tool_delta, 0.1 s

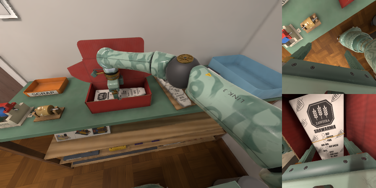R -133 396 381, 0 100 0, -17 0 98, 89. L -412 219 157, 8 100 5, 82 -3 -57, 110. Base. Head -10 46. Camera 449, 0 72 70, 100 0 0

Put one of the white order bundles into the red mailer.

R500500524500500500490 B500500500
